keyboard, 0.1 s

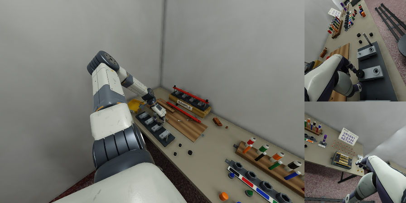R 463 176 -429, 0 100 0, 92 0 40, 96, tips 15 -12 123, 21 106 124, 4 106 125, -13 107 122, -28 104 102. L 51 556 512, 0 100 0, -87 0 50, 17, tips 15 -24 124, 15 -69 125, 7 -43 71, -10 -40 63, -22 -40 56. Base. Head 67 36. Camera 609, 0 59 81, 100 0 0

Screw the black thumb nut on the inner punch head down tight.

L> a5 s9 little 0 0 1
